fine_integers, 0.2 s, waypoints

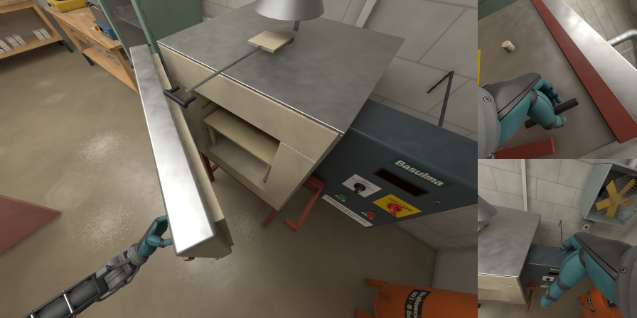R 274 -354 1700, 31 14 -94, 37 -93 -2, 96, tips 15 -12 123, 21 106 124, 4 106 125, -13 107 122. L 342 143 1195, -18 -96 21, -98 19 0, 31, tips 15 -25 124, 21 -70 125, 4 -70 125, -13 -70 121. Base. Camera 228 -15 1721, 52 -11 -85, -21 -98 0
27416,-35399,169957,-29603,-5710,-5186,9600,1493,-1202,12307,2112,10564,12424,394,10632,12533,-1255,10667,12163,34191,14264,119460,9266,-11224,11501,3051,1490,-2460,12425,2106,-6980,12529,360,-7042,12506,-1264,-7023,12140,0,0,0

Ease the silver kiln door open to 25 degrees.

27416,-35403,169959,-29604,-5711,-5186,9600,1492,-1200,12307,2112,10562,12425,393,10631,12533,-1256,10666,12164,34432,15904,119098,9261,-11228,11501,3808,1491,-2018,12425,2108,-7400,12530,359,-7349,12499,-1260,-7446,12140,7,1,6
